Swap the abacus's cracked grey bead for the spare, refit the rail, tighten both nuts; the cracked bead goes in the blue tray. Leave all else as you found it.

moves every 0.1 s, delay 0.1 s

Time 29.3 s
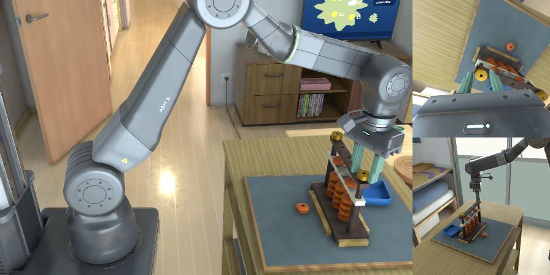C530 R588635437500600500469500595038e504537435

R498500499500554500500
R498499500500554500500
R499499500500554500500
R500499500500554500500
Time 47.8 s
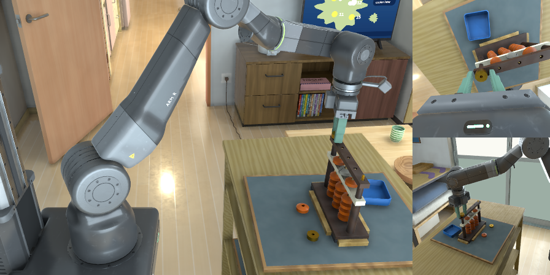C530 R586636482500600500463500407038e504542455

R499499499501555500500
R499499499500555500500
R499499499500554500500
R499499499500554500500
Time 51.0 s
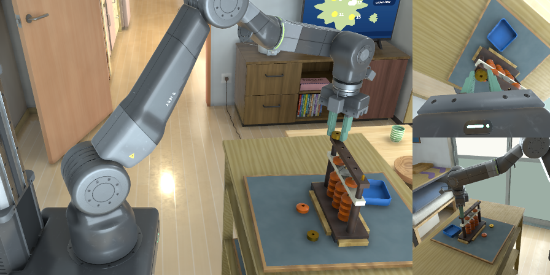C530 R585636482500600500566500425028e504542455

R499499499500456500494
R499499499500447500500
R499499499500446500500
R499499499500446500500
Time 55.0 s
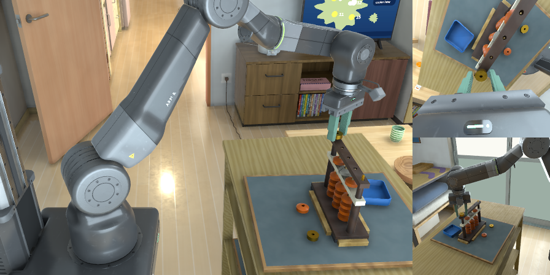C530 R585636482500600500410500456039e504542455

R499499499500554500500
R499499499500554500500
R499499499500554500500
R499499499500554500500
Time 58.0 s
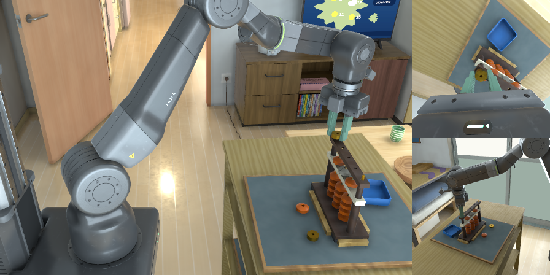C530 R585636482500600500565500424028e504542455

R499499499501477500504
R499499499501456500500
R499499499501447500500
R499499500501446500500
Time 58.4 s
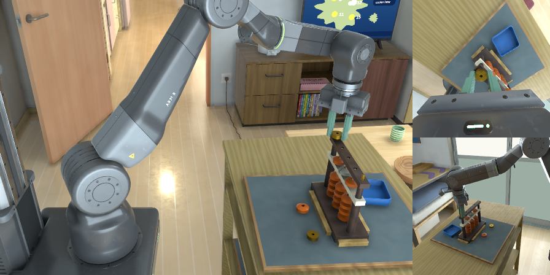C530 R585636482500600500592500461028e504542455

R499499500501446500500
R499499500501446500500
R498499499501446500500
R498499499501446500500
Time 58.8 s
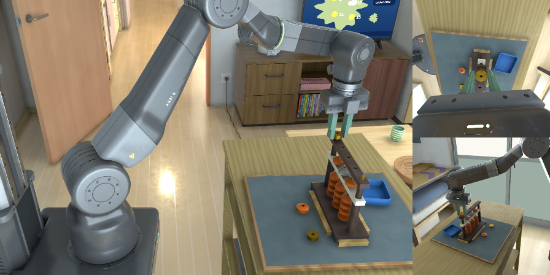C530 R586636482500600500591500542028e503542455

R498499499500446500500
R498499499500446500500
R498499499500445500500
R498499499500445500500
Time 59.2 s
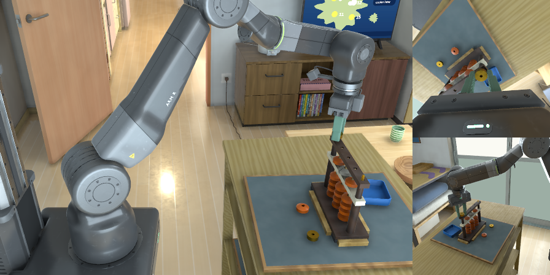C530 R586636482501600500530500595028e503542455

R498499499500446500500
R498499499500446500500
R498499499500446500500
R498499498500446500500
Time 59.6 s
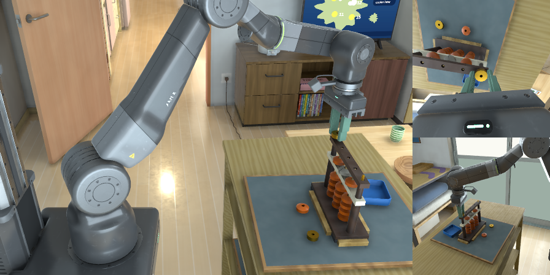C530 R586636482500600500449500586028e503542455

R498499498500446500500
R498499498500445500500
R498499498500445500500
R498499498500446500500
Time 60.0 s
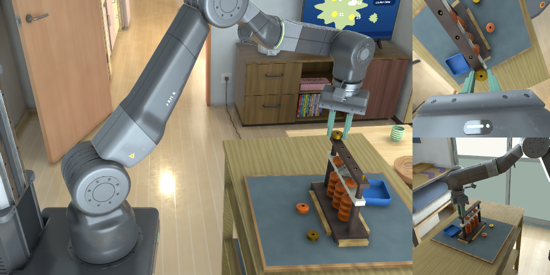C530 R585636482500600501402500519028e503542455

R498499498500446500500
R499499498500446500500
R499499498500446500500
R499499498500446499500
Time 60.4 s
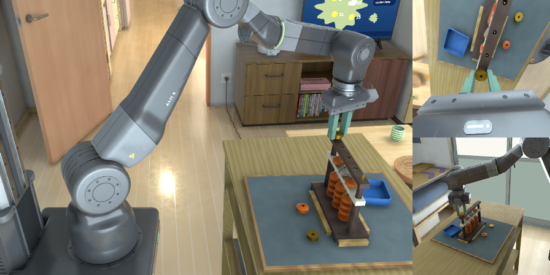C530 R585636482500600500420500441028e504542455

R499499498500446499500
R499499499500445500500
R499499499500445500500
R499499499500450499511
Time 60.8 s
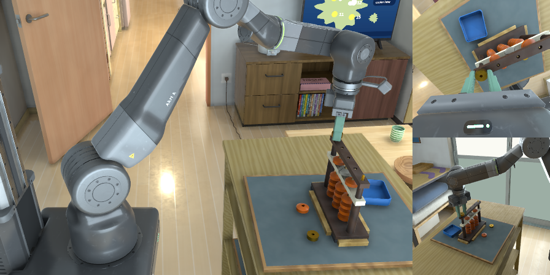C530 R585636482500600500491500400028e503542455

R499499499500469499500
R499499499500489500500
hold
hold
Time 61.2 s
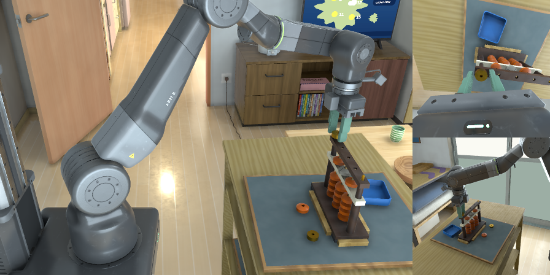C530 R585636482500600500529500404039e503542455

hold
R499499499500524500500
R499499499500547500500
R499499499500554500500
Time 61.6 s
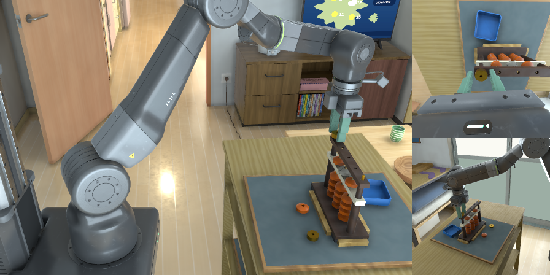C530 R585636482500600500493500400039e503542455

R499499499500554500500
R499499499500554499500
R499499499500554499500
R499499499500554500500
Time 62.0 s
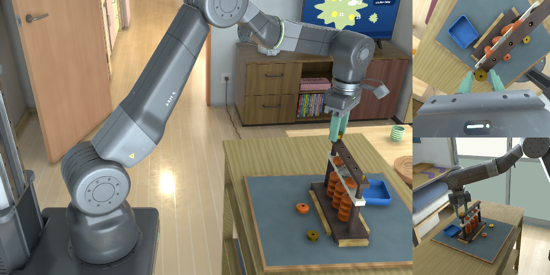C530 R585635482500600500422500438039e503542455

R499499499500554500500
R499499499500554500500
R499499499501554500500
R499499499501555500500
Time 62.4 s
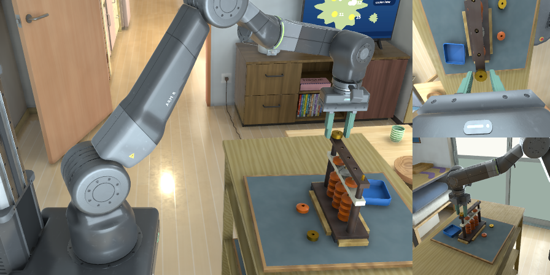C530 R585636482500600500401500516039e503542455

R499499499500555500500
R499499499500554500500
R499499499500554500500
R499499499500554500500
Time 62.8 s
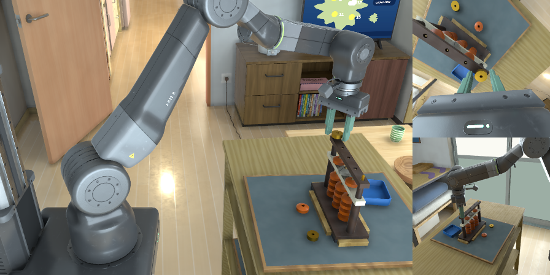C530 R585635482500600500446500584039e503542455

R499499499500554500500
R499499499500554500500
R499499499501554500500
R499499499501555500500
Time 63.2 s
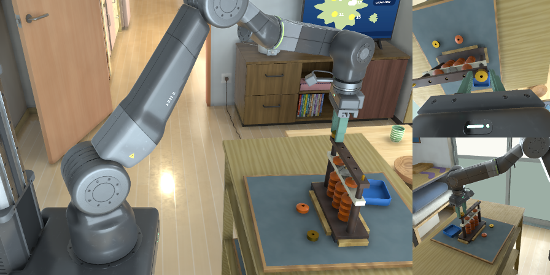C530 R585636482500600500526500597039e503542455

R499499499500555500500
R499499499500554500500
R499499499500554500500
R499499499500554500500
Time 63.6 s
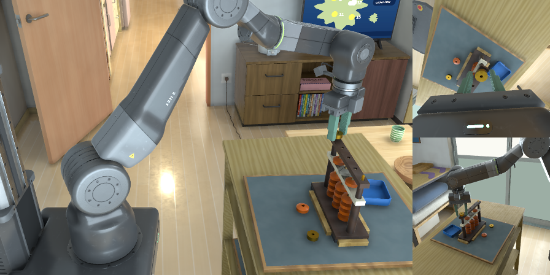C530 R585635482500600500589500545039e503542455

R499499499500554500500
R499499499500554500500
R499499499500554500500
R499499499500554499500
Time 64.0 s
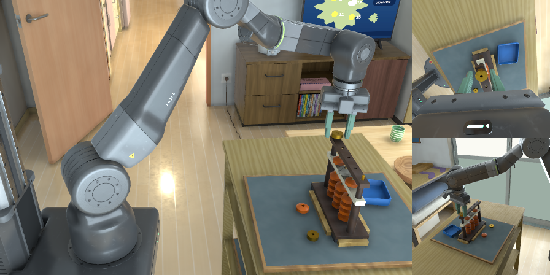C530 R585635482500600500593500464039e504542455

R499499499500551499500
R499499499500531500500
R499499499500510500500
hold
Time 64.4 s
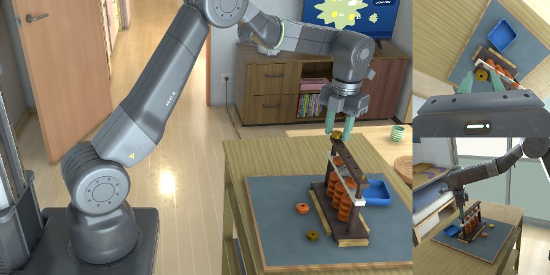C530 R585636482500600500565500424039e503542455

R499499499501500500485
hold
R499499499500500500500
hold
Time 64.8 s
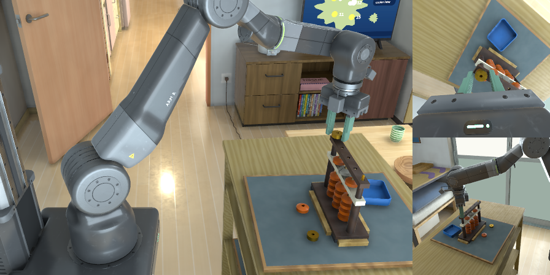C530 R585636482500600500565500424028e503542455

R499499499500500500493
hold
R499499499500496500500
R499499499500477500500
R499499499500456500500
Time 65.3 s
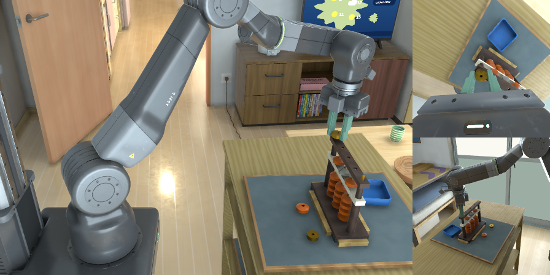C530 R585636482500600500571500429028e503542455

R499499499500447499500
R499499499500446499500
R499499499500446500500
R499499499500446500500
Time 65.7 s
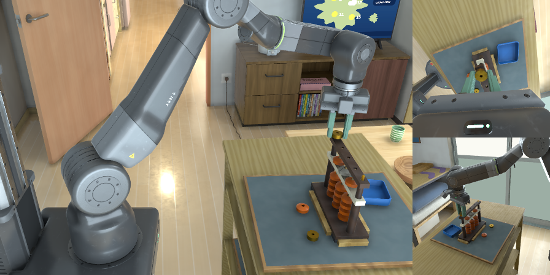C530 R585635482500600500600500501028e504542455

R499499499500446499500
R498499499500446500500
R498499499500445500500
R498499499501445500500
